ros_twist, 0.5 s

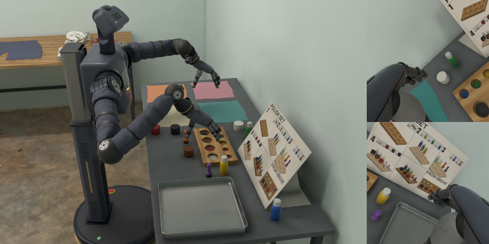R 465 -390 265, 1 0 -100, 100 0 1, 96, tips 15 -12 123, 21 106 124, 4 106 125, -13 107 122, -28 104 102. L 500 72 270, 1 0 -100, -100 0 -1, 96, tips 15 12 123, 21 -106 124, 4 -106 125, -13 -107 122, -28 -104 102. Base. Camera 409 -1658 1070, -1 86 -50, 100 1 -1

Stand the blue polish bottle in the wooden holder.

right_twist: {linear: {x: 0.000, y: 0.000, z: 0.000}, angular: {x: 0.00, y: 0.00, z: 0.00}}
right_gripper: {position: 0.096}
right_thumb: {thumb_x: 0.000, thumb_y: 0.000, thumb_z: 0.000}
right_index: {index_x: 0.000, index_y: 0.000, index_z: 0.000}
right_middle: {middle_x: 0.000, middle_y: 0.000, middle_z: 0.000}
right_ring: {ring_x: 0.000, ring_y: 0.000, ring_z: 0.000}
right_little: {little_x: 0.000, little_y: 0.000, little_z: 0.000}
left_twist: {linear: {x: 0.000, y: 0.001, z: 0.000}, angular: {x: 0.00, y: 0.00, z: 0.00}}
left_gripper: {position: 0.096}
left_thumb: {thumb_x: 0.000, thumb_y: 0.000, thumb_z: 0.000}
left_index: {index_x: 0.000, index_y: 0.000, index_z: 0.000}
left_middle: {middle_x: 0.000, middle_y: 0.000, middle_z: 0.000}
left_ring: {ring_x: 0.000, ring_y: 0.000, ring_z: 0.000}
left_little: {little_x: 0.000, little_y: 0.000, little_z: 0.000}
cmd_vel: {linear: {x: 0.080, y: 0.000}, angular: {z: 0.000}}
